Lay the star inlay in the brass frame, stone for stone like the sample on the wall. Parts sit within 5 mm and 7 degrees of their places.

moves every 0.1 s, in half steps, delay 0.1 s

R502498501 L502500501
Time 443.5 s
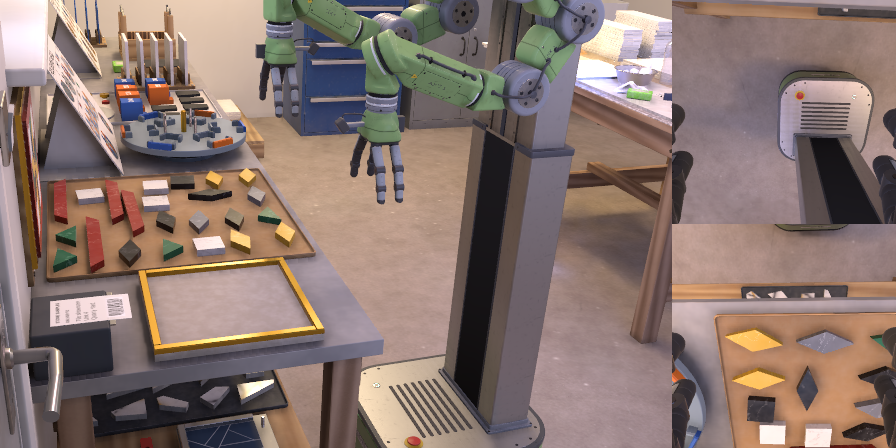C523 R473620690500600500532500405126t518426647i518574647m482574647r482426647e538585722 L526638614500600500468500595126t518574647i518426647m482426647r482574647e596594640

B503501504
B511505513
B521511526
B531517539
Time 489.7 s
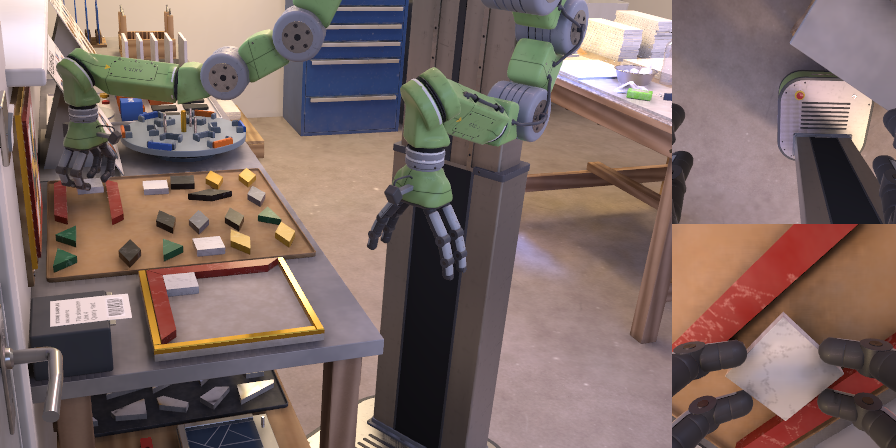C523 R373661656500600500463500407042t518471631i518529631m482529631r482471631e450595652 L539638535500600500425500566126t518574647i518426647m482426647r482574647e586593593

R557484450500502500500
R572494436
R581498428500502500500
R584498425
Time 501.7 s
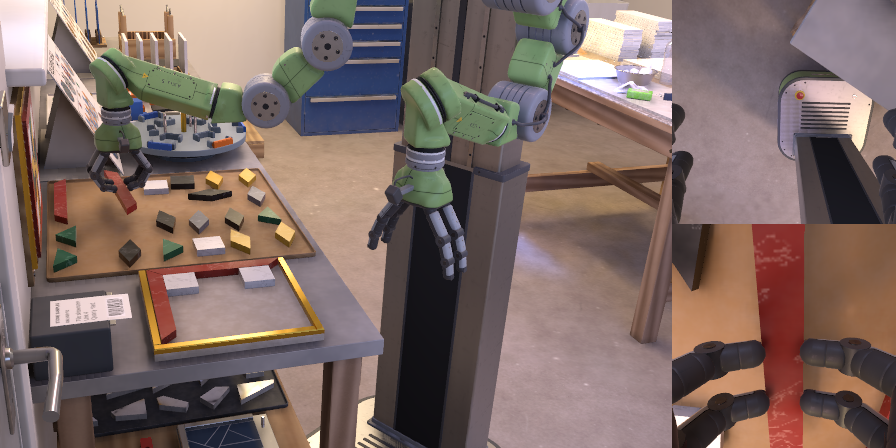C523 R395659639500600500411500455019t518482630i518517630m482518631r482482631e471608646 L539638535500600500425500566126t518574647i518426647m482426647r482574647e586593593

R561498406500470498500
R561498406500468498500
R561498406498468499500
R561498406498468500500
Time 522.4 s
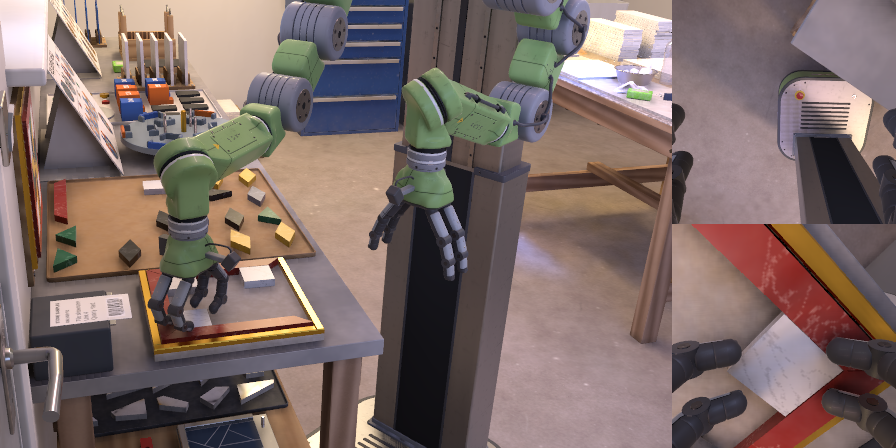C523 R450665522501600500455500411049t519468632i518533631m482532631r482467631e480594593 L539638535500600500425500566126t518574647i518426647m482426647r482574647e586593593

R495478520500494500500
R491482537500490500500i500500501r500500501
R482490560500484500500t500499500
R475496581500478500500
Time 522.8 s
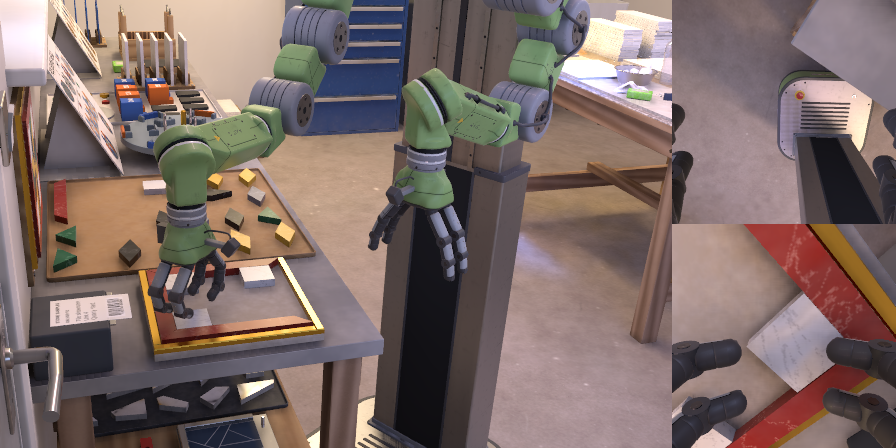C523 R449661527501600499460500408050t519468632i518533631m482533632r482467631e480597597 L539638535500600500425500566126t518574647i518426647m482426647r482574647e586593593

R472500598500474500500
R470500607500470500500
R467500612500468500500
R467500612502468500500
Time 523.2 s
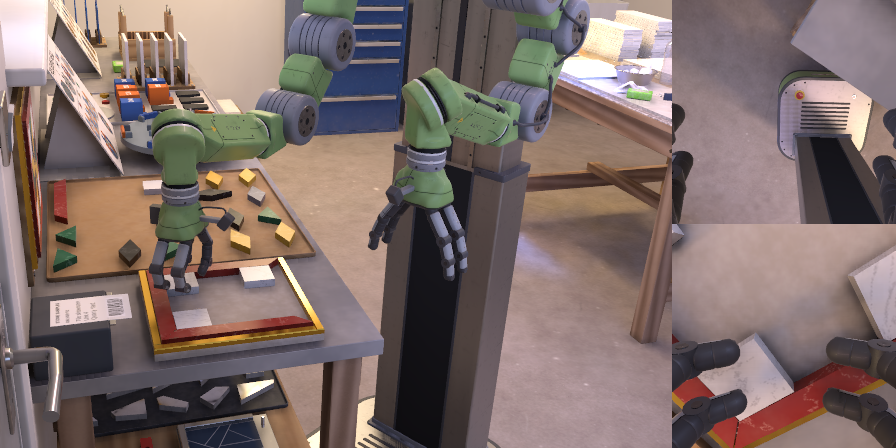C523 R442661551501600498482499402050t519467632i518533632m482533632r482467632e483608616 L539638535500600500425500566126t518574647i518426647m482426647r482574647e586593593

R467502612502468501500
R469500611502470501500
R469500611502470500500
R467500612502468500500
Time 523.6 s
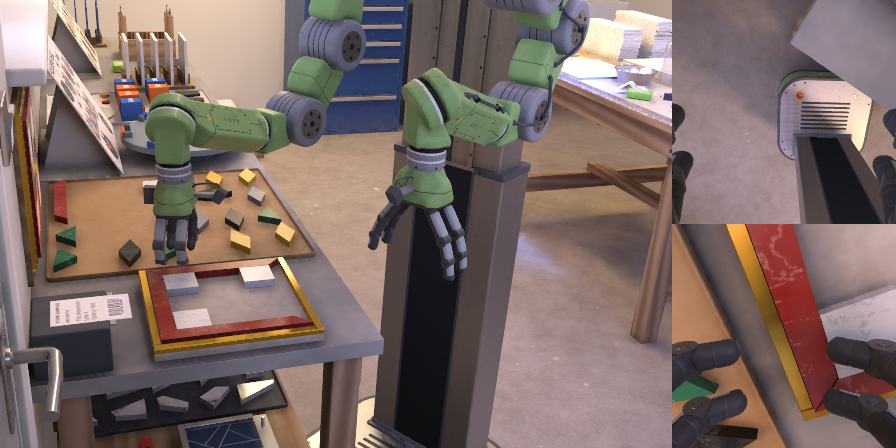C523 R436661572501600499502499400050t519467632i518533632m482533632r482467632e486611627 L539638535500600500425500566126t518574647i518426647m482426647r482574647e586593593

R467500612502468501500
R467502612502468501500
R467502612502468501500
R467500612500468502500
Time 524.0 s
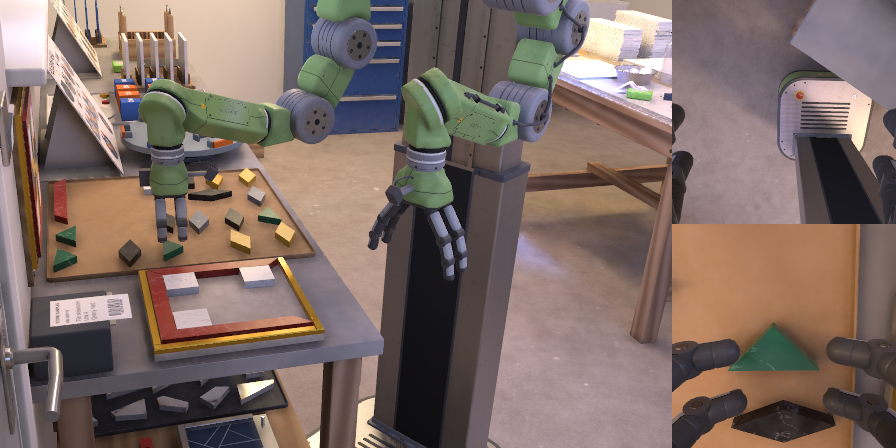C523 R428661595501600499526499403050t519467632i518533632m482533632r482467632e490613638 L539638535500600500425500566126t518574647i518426647m482426647r482574647e586593593

R467500614502470501500
R467500612502470501500
R467500612502468501500
R469500611502468500500
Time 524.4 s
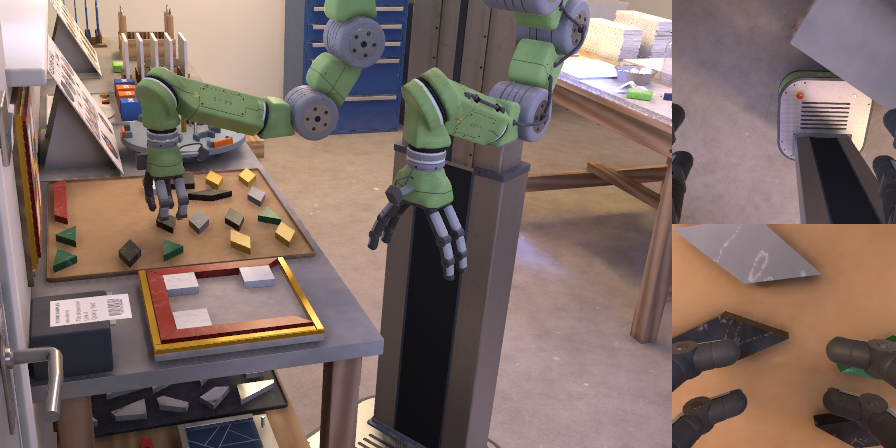C523 R421661619501600499547498412050t519467632i518533632m482533632r482467632e492612644 L539638535500600500425500566126t518574647i518426647m482426647r482574647e586593593

R467500612502468500500
R467500612502468501500
R467500614502468501500
R467500612502468501500
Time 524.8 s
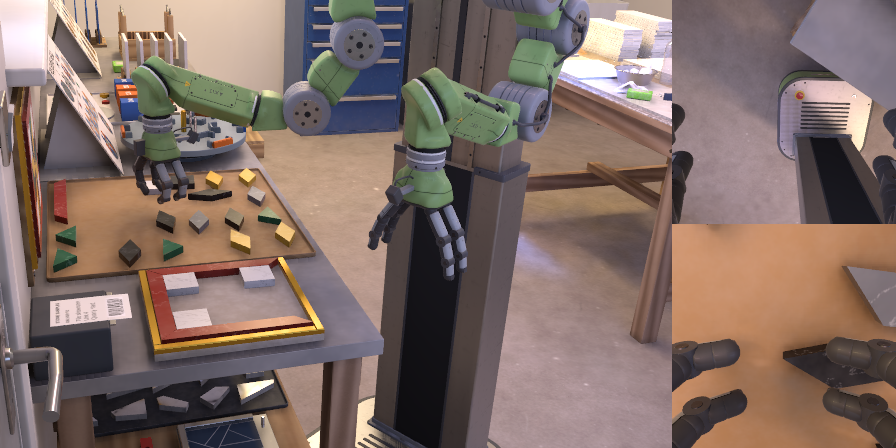C523 R414661645501600499568498427050t519467632i518533632m482533632r482467632e489611648 L539638535500600500425500566126t518574647i518426647m482426647r482574647e586593593

R467500612502470501500
R468502609502470501500
R471508596502472501500
R477516580500478502500
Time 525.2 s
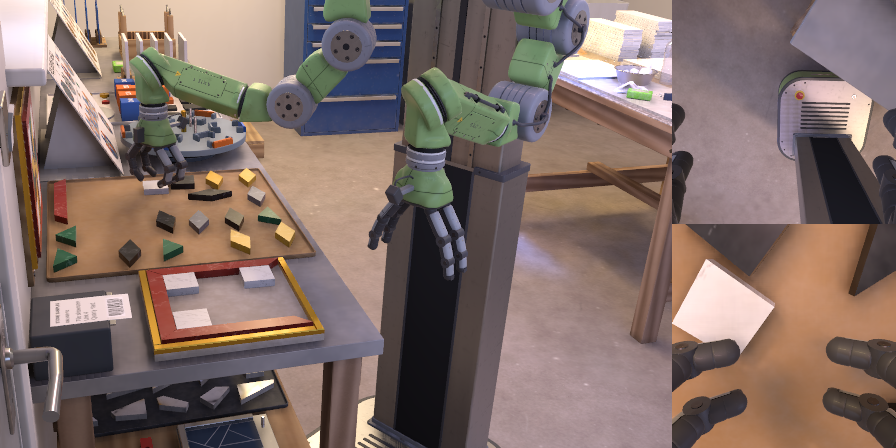C523 R408662665501600499581499442050t519467632i518533632m482533632r482467632e483609652 L539638535500600500425500566126t518574647i518426647m482426647r482574647e586593593

R485516555502484501500
R492512533502490501500
R498506515
hold
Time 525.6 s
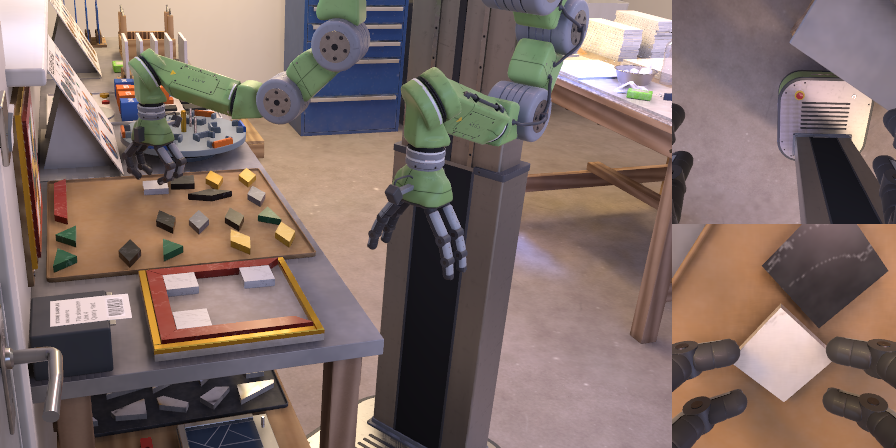C523 R404665675501600500587499451050t519467632i518533632m482533632r482467632e479608655 L539638536500600500425500566126t518574647i518426647m482426647r482574647e586593593

hold
hold
hold
hold
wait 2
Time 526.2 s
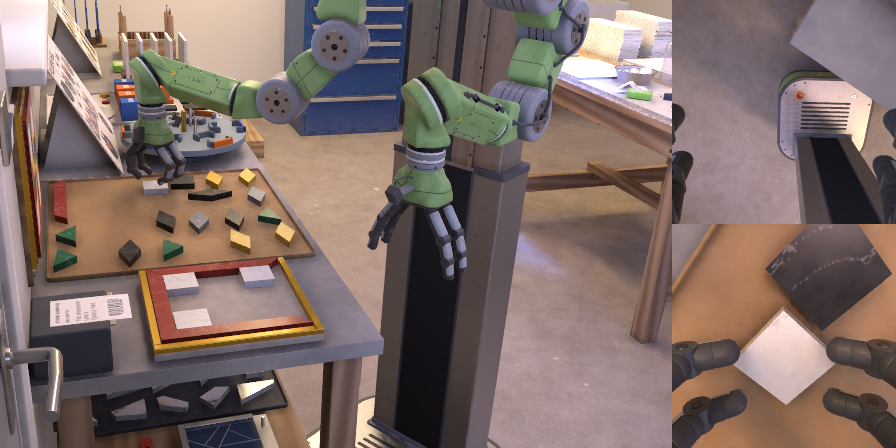C523 R404665676500600500587500451050t519467632i518533632m482533632r482467632e478608655 L539638536500600500425500566126t518574647i518426647m482426647r482574647e586593593

R504506499
R505514497
R503516497
R502514500
R502510501
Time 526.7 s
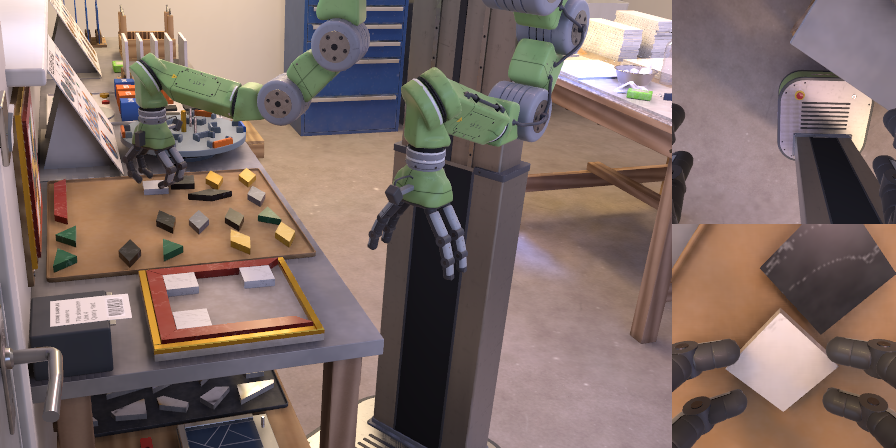C523 R405668675500600500587500451050t519467632i518533632m482533632r482467632e479609655 L539638535500600500425500566126t518574647i518426647m482426647r482574647e586593593

hold
R502500500
Rt500503499i500497499m500497499r500503499
Rt500505499i500495499m500495499r500505499
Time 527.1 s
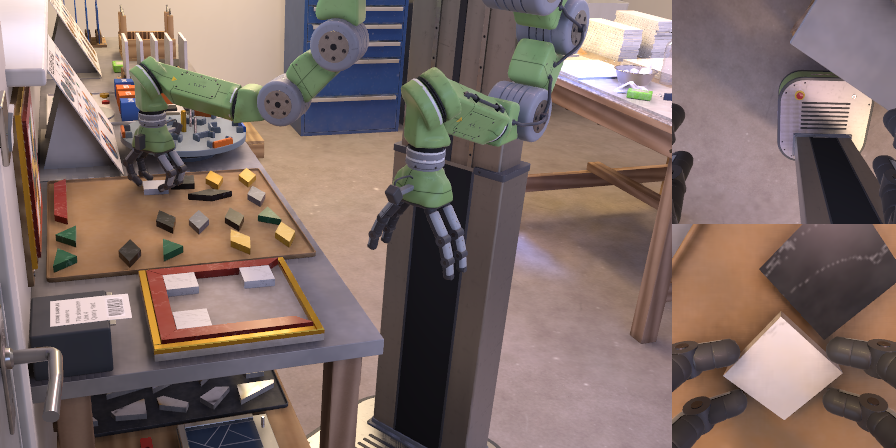C523 R405669675500600500587500451050t519467632i518533632m482533632r482467632e479609655 L539638536500600500425500566126t518574647i518426647m482426647r482574647e586593593

hold
Rm500495499r500504499
Rt500497501i500494500m500495500r500506500
Rt500504499i500497499m500497499r500503499
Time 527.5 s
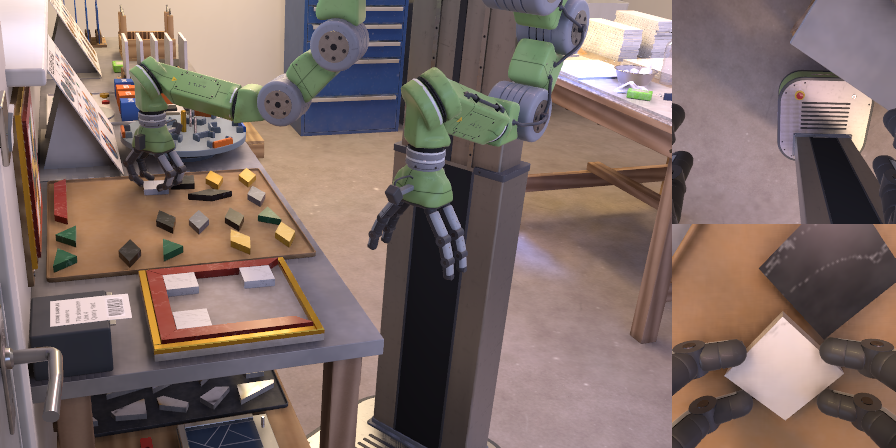C523 R405669675500600500587500451042t519471631i518529631m482529631r482471631e479609655 L539638535500600500425500566126t518574647i518426647m482426647r482574647e586593593

Rt500508498i500492497m500493498r500508497
Rt500512496i500488494m500488495r500513494
R502498501t500512496i500485494m500486494r500514494
R502490501
R502478500
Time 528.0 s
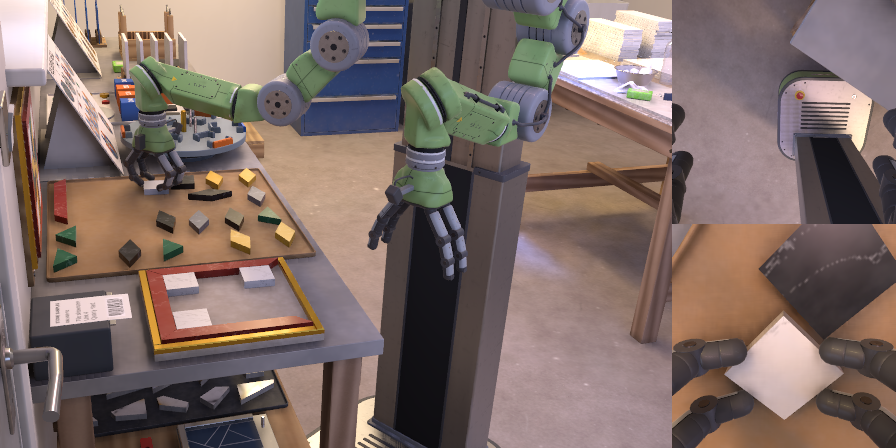C523 R405669675500600500587500451042t519471632i518529631m482528631r482472631e479609655 L539638535500600500425500566126t518574647i518426647m482426647r482574647e586593593

R503462495t499511495
R508452490
R516458473
R527470454
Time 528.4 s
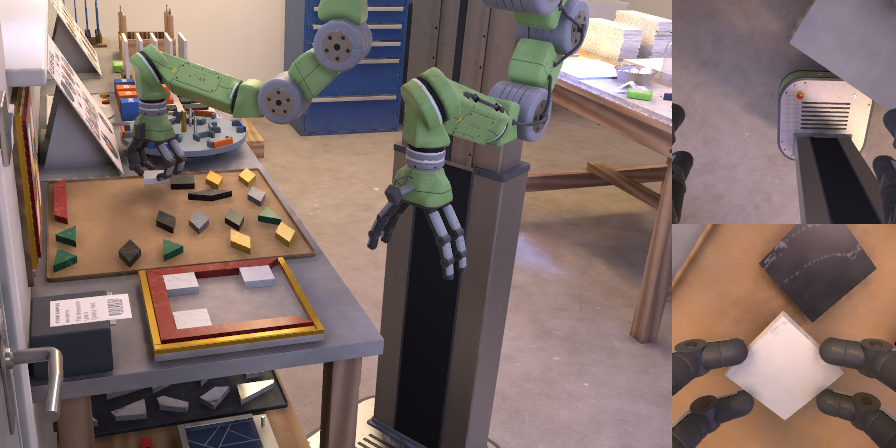C523 R406661673500600500587500450042t519471632i518529631m482529631r482472631e481608654 L539638536500600500425500566126t518574647i518426647m482426647r482574647e586593593

R540482432
R548494415
R554500406
R555498401498498499500
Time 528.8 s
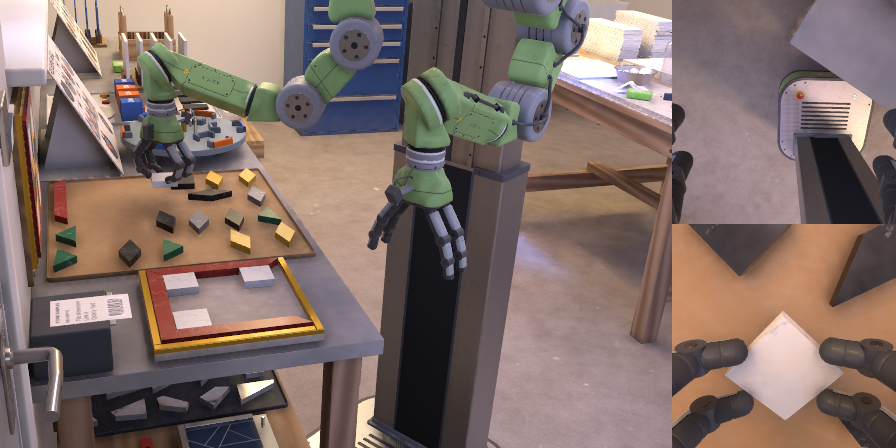C523 R414659658500600501587500451042t519471632i518529631m482529631r482472631e488609651 L539638535500600500425500566126t518574647i518426647m482426647r482574647e586593593

R555498401
R555500401
R555500401
R555500399
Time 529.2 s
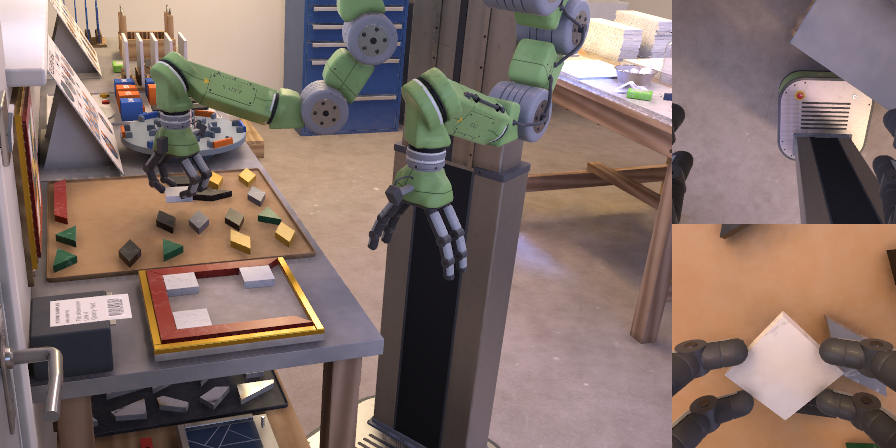C523 R426659637500600500587500451042t519471632i518529631m482529631r482472631e499610648 L539638535500600500425500566126t518574647i518426647m482426647r482574647e586593593

R555498399
R555500401500498498500
R555500401
R555500399
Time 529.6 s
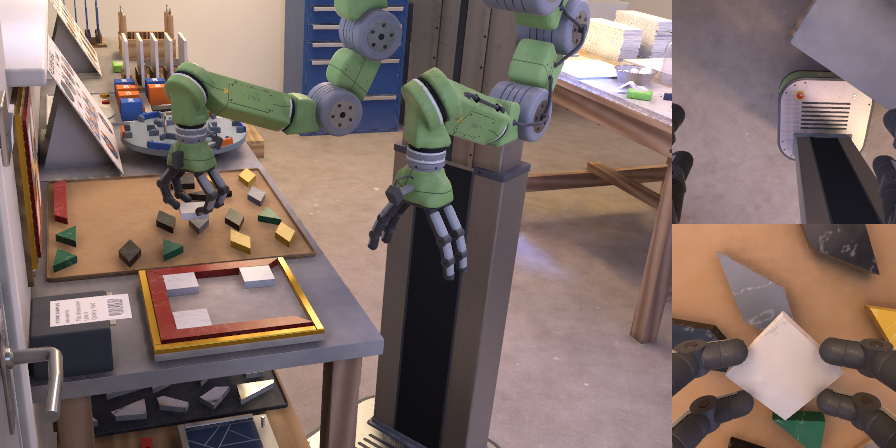C523 R437659616500600501588500452042t519471632i518529631m482529631r482472631e504611649 L539638535500600500425500566126t518574647i518426647m482426647r482574647e586593593

R555498399
R555498399
R555500399
R555500399498498500500
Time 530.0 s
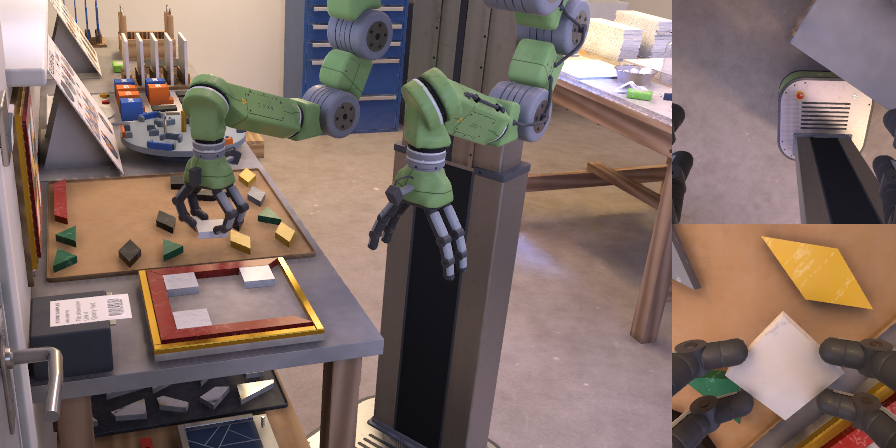C523 R450659592500600501588500452042t519471632i518529631m482529631r482472631e502612646 L539638535500600500425500566126t518574647i518426647m482426647r482574647e586593593

R555498399
R555498399
R555498399
R555498399
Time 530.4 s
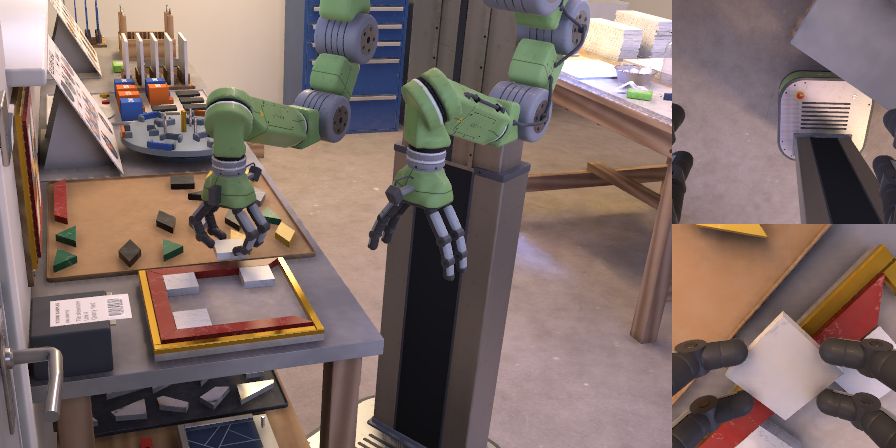C523 R462659570500600501588501453042t519471632i518529631m482529631r482472631e497612636 L539638535500600500425500566126t518574647i518426647m482426647r482574647e586593593

R555498399498498499500
R555496399
R555496399
R551498402
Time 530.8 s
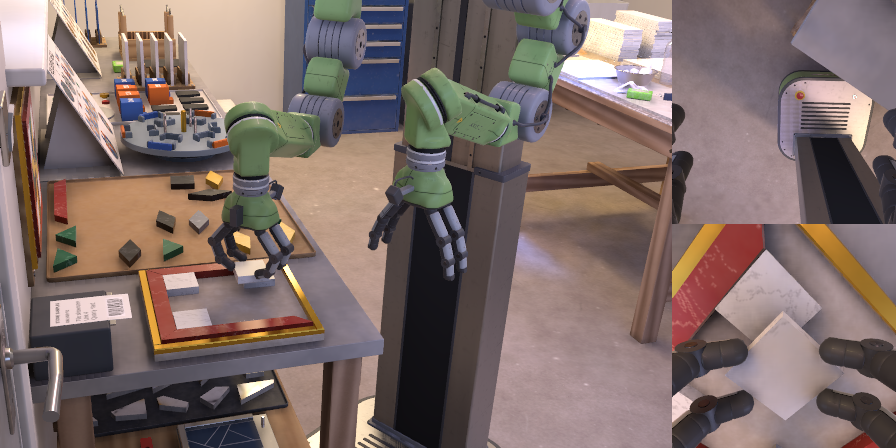C523 R472659552500600501589501454042t519471632i518529631m482529631r482472631e496611625 L539638535500600500425500566126t518574647i518426647m482426647r482574647e586593593

R546500414
R538504430
R527508452
R515508471
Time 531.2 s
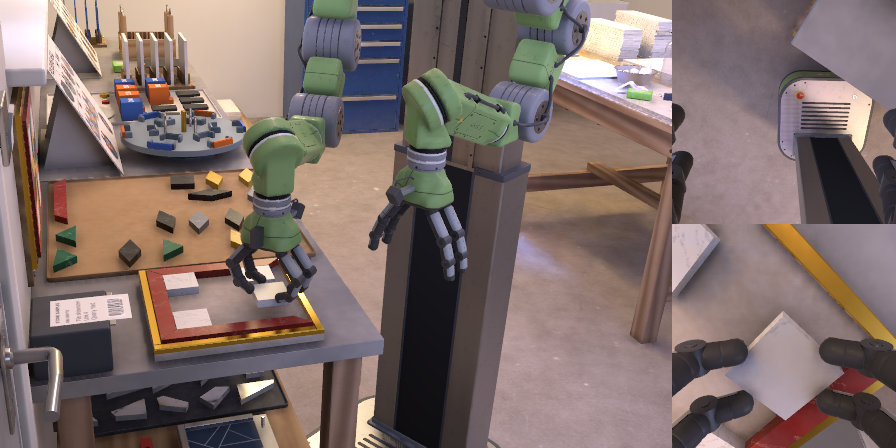C523 R481660535500600501589501454042t519471632i518529631m482529631r482472631e496607610 L539638535500600500425500566126t518574647i518426647m482426647r482574647e586593593

R507504488
hold
hold
hold
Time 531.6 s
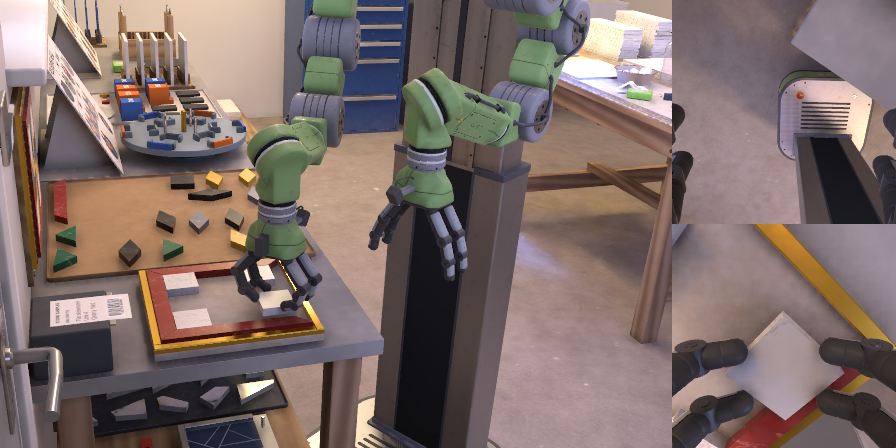C523 R483661532500600501589500454042t519471632i518529631m482529631r482472631e496606607 L539638535500600500425500566126t518574647i518426647m482426647r482574647e586593593

hold
hold
R497498503
hold
hold
